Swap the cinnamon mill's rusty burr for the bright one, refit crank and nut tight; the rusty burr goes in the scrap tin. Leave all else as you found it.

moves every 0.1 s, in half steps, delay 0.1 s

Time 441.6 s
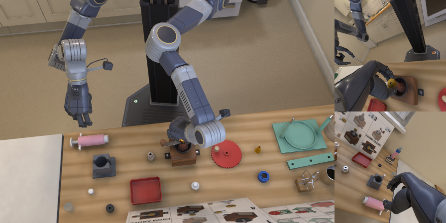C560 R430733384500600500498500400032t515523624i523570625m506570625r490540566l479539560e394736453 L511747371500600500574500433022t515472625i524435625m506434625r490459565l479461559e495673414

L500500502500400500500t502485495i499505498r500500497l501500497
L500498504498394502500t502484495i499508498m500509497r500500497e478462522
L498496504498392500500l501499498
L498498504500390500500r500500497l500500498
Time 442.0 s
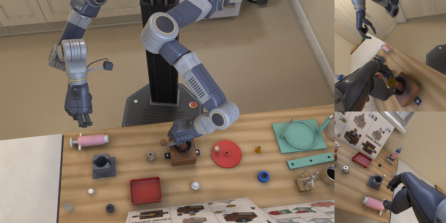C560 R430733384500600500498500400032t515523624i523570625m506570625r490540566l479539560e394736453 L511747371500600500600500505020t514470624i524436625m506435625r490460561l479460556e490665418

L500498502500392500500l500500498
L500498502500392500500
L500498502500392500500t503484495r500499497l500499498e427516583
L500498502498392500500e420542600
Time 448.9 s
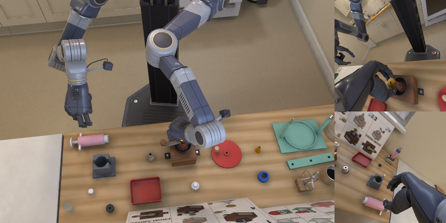C560 R430733384500600500498500400032t515523624i523570625m506570625r490540566l479539560e394736453 L511747371500600500570500428022t515471624i523435625m506434624r490460564l479461558e494676414

L500498506500400500500t502485496i499507499m500506498r500500497l501499497e495440510
L498498506500394500500
L498498504500392500500r500500497l500500498
L500498504500392500500l500500498
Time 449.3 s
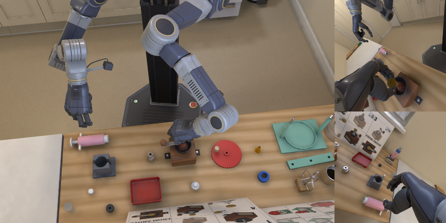C560 R430733384500600500498500400032t515523624i523570625m506570625r490540566l479539560e394736453 L511747372500600500600500495021t514471624i523435625m507435624r490460561l479460554e490666419

L500498502500392500500i499505498r500499497l500500498e456472549
L500500502500392500500
L500500502498394500500e429516581
L500498502498396498500t503485496r500499499l500499499e422536598
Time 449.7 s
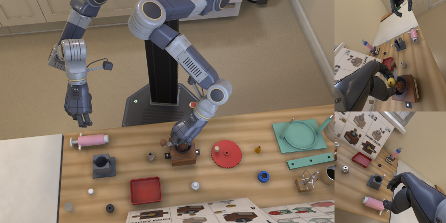C560 R430733384500600500498500400032t515523624i523570625m506570625r490540566l479539560e394736453 L511747372499600501571500571020t514470624i523435625m507434624r490459558l479460552e478663432

L502498502500404498500e434544597
L502498502498414500500e451540588
L502500502498422498500i499508498r500499499l500499499e466530578
L502500500500430498500e477522560
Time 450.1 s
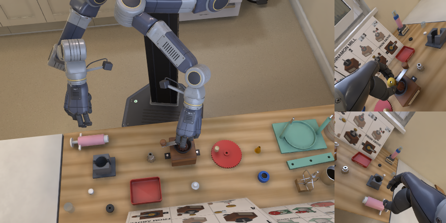C560 R430733384500600500498500400032t515523624i523570625m506570625r490540566l479539560e394736453 L511747372499600500508500600020t515469624i523434625m507434625r490459557l478459551e466670452

L502500500500438498500e484518547
L502500500498442498500e487530541
L502500500498444500500t501488496i499508498m499507498r499499499e487554535
L502500500500442500500t501487496
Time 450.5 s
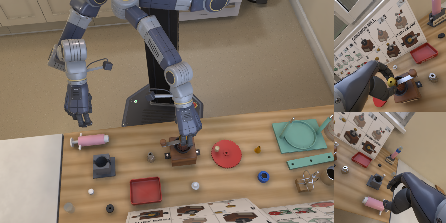C560 R430733384500600500498500400032t515523624i523570625m506570625r490540566l479539560e394736453 L511747372500600500457500590020t516470624i524434625m506434624r490458556l478458551e463677461

L502500500500436500500t501491498i499505499m500505499
L502500500500434500500m500504499
L502500502500426500500t501489497i499506499
L502500502500412500500t501487496m500505498
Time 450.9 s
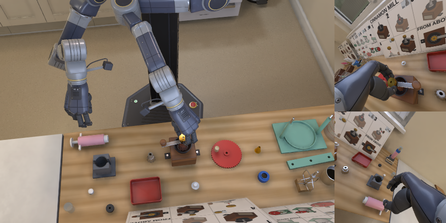C560 R430733384500600500498500400032t515523624i523570625m506570625r490540566l479539560e394736453 L511747372500600500423500564021t516470624i524434625m506435625r489457556l478458551e464688462

L504500500500402502500t500486496i499508498m500506498e519522433
L504500500500396502500t500485496i499509498m500508498
L504500502500394502500e534490402
L504502502500392502500
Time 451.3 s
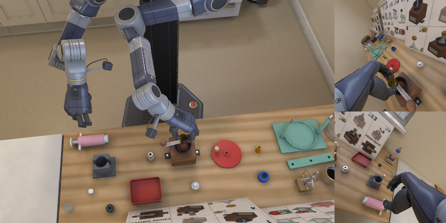C560 R430733384500600500498500400032t515523624i523570625m506570625r490540566l479539560e394736453 L511747372501600499400500493020t516470624i524435625m506436625r489457556l478458551e469691445

L504498502502408502500e547478411
L504494502502452502500t500483495m500506498
L502492504500486504500
hold
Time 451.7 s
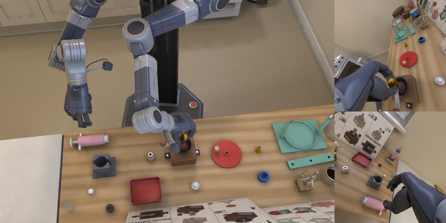C560 R430733384500600500498500400032t515523624i523570625m506570625r490540566l479539560e394736453 L511746371501600500417501444020t515471624i524436625m506436625r489457556l478458551e475688434

hold
hold
L502476502
L502454502
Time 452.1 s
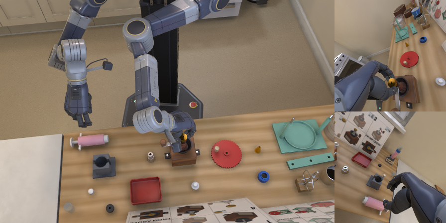C560 R430733384500600500498500400032t515523624i523570625m506570625r490540566l479539560e394736453 L511745372501600500417500444020t515471624i524436625m507436625r489457556l478458551e475687434

L502450504
L502458502
L502476500e503482492
hold
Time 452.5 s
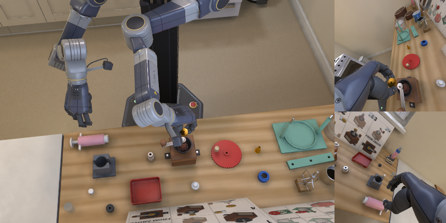C560 R430733385500600500498500400032t515523624i523570625m506570625r490540566l479539560e394736453 L511735372500600500417500444020t515471624i524436625m507436625r489457556l478458551e474683434

L500500500500500500500
L502498502
Lt502483495
L504498502
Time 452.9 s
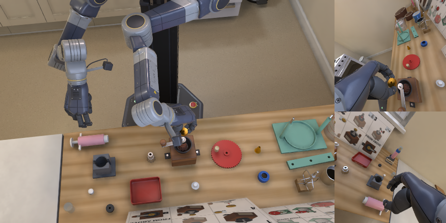C560 R430733384500600500498500400032t515523624i523570625m506570625r490540566l479539560e394736453 L511735372500600500417500444020t515471624i524436625m507436625r489457556l478458551e474682434

L508498499
L515496493e509508489
L521494490500498500500e513512483
L527492486e518516477
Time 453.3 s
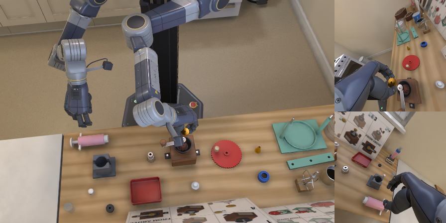C560 R430733384500600500498500400032t515523624i523570625m506570625r490540566l479539560e394736453 L513734370500600500418500443020t515471624i524436625m507436625r489457556l478458551e476684432

L533490483500498500500e522518474
L540488479e529518464
L546484476500498502500e535518463
L552480472e541522461
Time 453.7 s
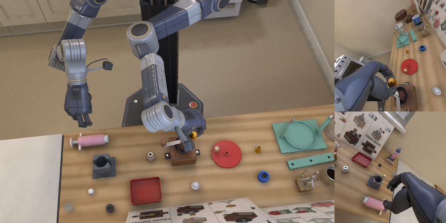C560 R430733384500600500498500400032t515523624i523570625m506570625r490540566l479539560e394736453 L520732366500600500418500442020t515471624i524436625m507436625r489457556l478458551e481688425

L556476470500502500500e545522459
L559472468500506500500e547516462
L563468469498508500500e549510460
L567464467498510500500e555508460
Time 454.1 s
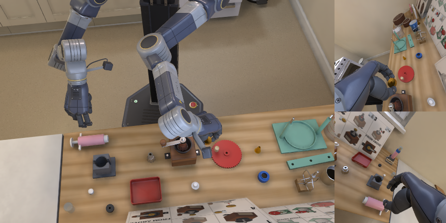C560 R430733384500600500498500400032t515523624i523570625m506570625r490540566l479539560e394736453 L532727358500600500417500444020t515471624i524436625m507436625r489457556l478458551e492691417

L567460467500512500500e561508463
L569454469500516500500t503483495m499507497e563506465
L568450473498522502500e563506467
L566448475498526502500e562504471
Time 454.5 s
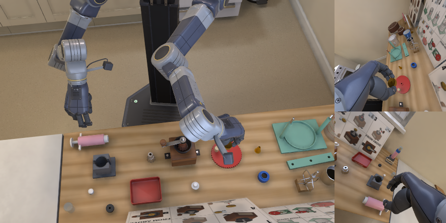C560 R430733384500600500498500400032t515523624i523570625m506570625r490540566l479539560e394736453 L547717351500600500411500454020t516471624i524435625m506436625r489457556l478458551e505693409

L564446477498528500500e564504475
L562442481498534500500e564502477
L557440484500538500500t501485496i498507498m500505498e566502481
L551440488500544500500t500487496i499506498m500504498e565504485
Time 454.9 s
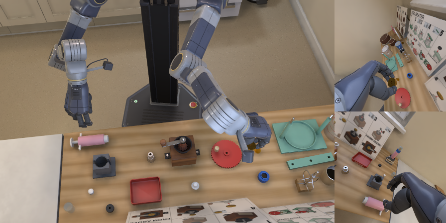C560 R430733384500600500498500400032t515523624i523570625m506570625r490540566l479539560e394736453 L561705345500600500403500477020t516470624i524435625m506436625r489457556l478458551e519694404

L547440490498552500500t500488496e573508488
L541440493498558500500t500486496i499507498m500505498e575510494
L532450501498564500500t501485496i498508498m500507498e574514498
L520462504498568502500t501484495e570518503
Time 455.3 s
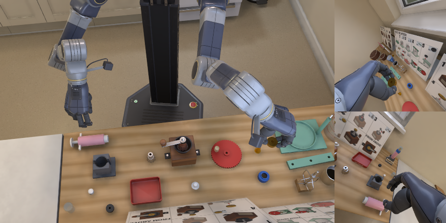C560 R430733384500600500498500400032t515523624i523570625m506570625r490540566l479539560e394736453 L571692343500600500402500518020t516470624i524435625m506435625r489457556l478458551e536696402

L511474507500568502500i499509497m500507497e564518507
L515486511500560500500e563520511
L521500516498540500500e571520516
L517508513498520502500e581516522
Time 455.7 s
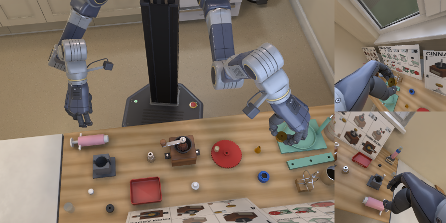C560 R430733384500600500498500400032t515523624i523570625m506570625r490540566l479539560e394736453 L575688344501600500420500561020t516470624i524435625m506435625r489457556l478458551e551701405

L509512511500510502500e582506524
L503510508500504502500e576496526
L502508506498502502500e570488526
L502510506498502502500e566486527
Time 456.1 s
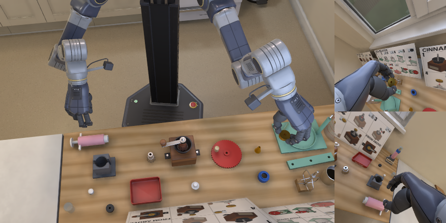C560 R430733384500600500498500400032t515523624i523570625m506570625r490540566l479539560e394736453 L577691346501600500425500566020t516470624i524435625m506435625r489457556l478458551e568700410

L503518510500504502500e562490531
L505534516500508502500e538516529
L506552525500510502500e524542532
L504560526500510500500t500487496i498507498m500505498e533544543
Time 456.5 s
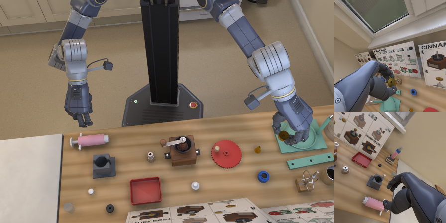C560 R430733384500600500498500400032t515523624i523570625m506570625r490540566l479539560e394736453 L577697348500600500428500570020t516470624i524435625m506435625r489457556l478458551e578704418

L504560528500508500500t499490497i499506499m501504499e542534549
L502558530500506502500t499489497e540528551
L502554530500506502500e534524549
L500548528500504500500t501488497m500506498e525522542
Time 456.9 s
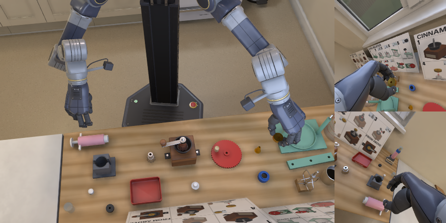C560 R430733384500600500498500400032t515523624i523570625m506570625r490540566l479539560e394736453 L578711354500600500433500574020t514470624i524435625m507435625r489457556l478458551e587711429

L500542526500504500500t501487496i498507497e519518536
L498534522e518512531
L499526518t502487496i498507498e512510525
L499518516500502500500t502489497i499506499m499505498e509508519
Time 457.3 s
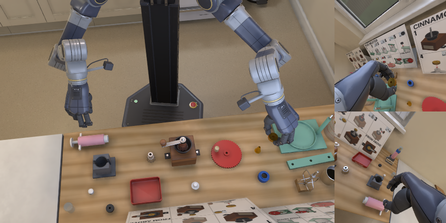C560 R430733384500600500498500400032t515523624i523570625m506570625r490540566l479539560e394736453 L578720359500600500435500576020t514470624i524435625m507435625r489457556l478458551e591715437

L501512512e505504512
L499506508t501490497e502502506
hold
hold
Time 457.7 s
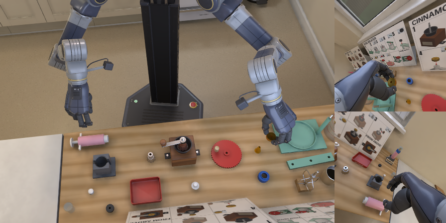C560 R430733384500600500498500400032t515523624i523570625m506570625r490540566l479539560e394736453 L578723361500600500435500576020t515470624i524435625m506435625r489457556l478458551e592715439

hold
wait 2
L498496504
hold
hold
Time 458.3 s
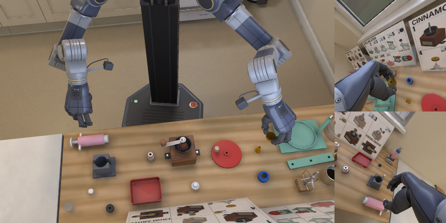C560 R430733384500600500498500400032t515523624i523570625m506570625r490540566l479539560e394736453 L578723361500600500435500576020t515470624i524435625m506435625r489457556l478458551e592715439

hold
R530500498500498500500
R563502493500494500500
R583504488500490500500
R593504485500490500500
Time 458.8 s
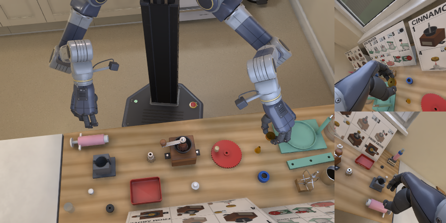C560 R439734383500600500501500400032t515523624i523570625m506570625r490540566l479539560e398735447 L578722361500600500435500576020t515470624i524435625m506435625r489457556l478458551e592715439

R599506486500490500500e534482447
R599506488498488498500e536480451 L498498502
R599504488498488498500
R597504486500488500500
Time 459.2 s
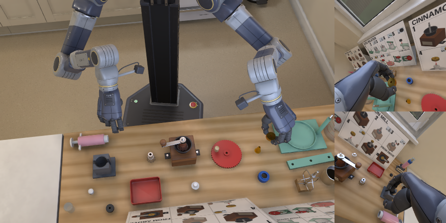C560 R462735379500600500510500400032t515523624i523570625m506570625r490540566l479539560e406731435 L578723361500600500435500576020t515470624i524435625m506435625r489457556l478458551e592715439

R597504486500490500500 Lt500490497m501505498
R599504488498490498500
R599504488498488498500
R597506488498488498500e555472466
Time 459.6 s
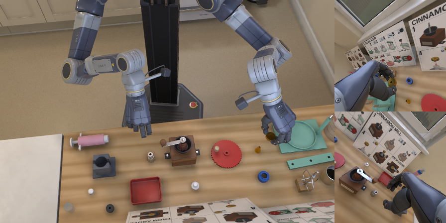C560 R487736375500600500519500402032t515523624i523570625m506570625r490540566l479539560e420726426 L578723361500600500435500576021t515471624i524435625m507435625r489457556l478458551e592715439

R595504487498490498500
R591504487500490500500
R575502490500490500500
R553502492498494498500
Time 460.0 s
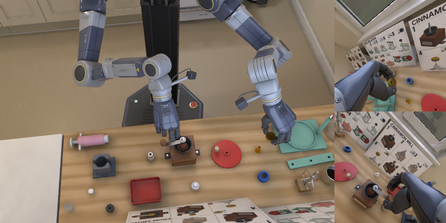C560 R506738373499600501526501404032t515523624i523570625m506570625r490540566l479539560e433720421 L578723361500600500435500576021t515471624i524435625m507435625r489457556l478458551e592715439

R524500498
hold
hold
hold
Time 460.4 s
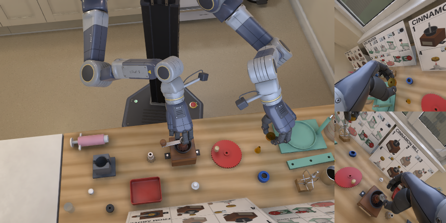C560 R511738372500600500528500404032t515523624i523570625m506570625r490540566l479539560e435719420 L578723361500600500435500576021t515471624i524435625m507435625r489457556l478458551e592715439

R498516500500492500500
R500534500500488500500
R498542502500492500500
R496540504
